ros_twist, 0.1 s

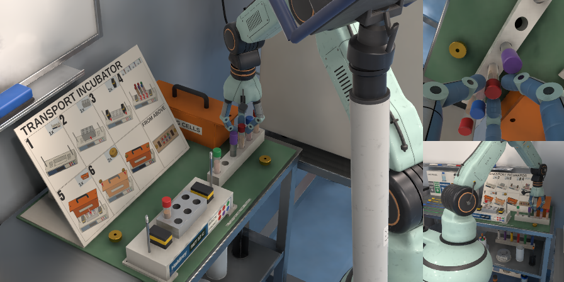R 488 -169 887, 0 -1 -100, 98 18 0, 22, tips 0 -19 147, 16 10 147, -17 10 146. Base. Camera -389 910 1884, 54 -59 -60, -74 -67 0

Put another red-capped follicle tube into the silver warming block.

twist: {linear: {x: 0.000, y: 0.000, z: 0.000}, angular: {x: 0.00, y: 0.00, z: 0.00}}
gripper: {position: 0.003}
thumb: {thumb_x: 0.000, thumb_y: 0.019, thumb_z: 0.000}
index: {index_x: -0.018, index_y: -0.008, index_z: 0.000}
middle: {middle_x: 0.016, middle_y: -0.009, middle_z: 0.000}
cmd_vel: {linear: {x: 0.000, y: 0.000}, angular: {z: 0.00}}
